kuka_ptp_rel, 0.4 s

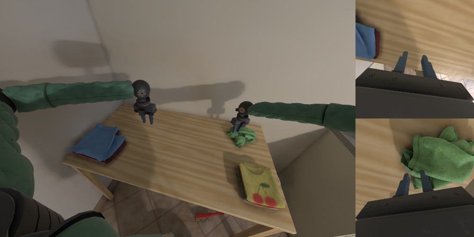R joints 89 37 -116 84 -88 63 -161, 868 -236 878, 0 0 -100, 46 -89 0, 28. L joints 86 67 -93 125 84 -85 57, 623 328 1062, 0 0 -100, -1 -100 0, 36. Torso joints 789. Base. Camera 147 23 1556, 73 19 -66, 25 -97 0

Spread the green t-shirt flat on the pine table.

R: PTP_REL {A1 -0.62, A2 -0.34, A3 -0.19, A4 -0.64, A5 -0.15, A6 -0.59, A7 -0.16}
L: PTP_REL {A1 0.11, A2 0.01, A3 0.07, A4 0.03, A5 0.13, A6 -0.12, A7 0.00}
SET_torso({t1 -1.6})
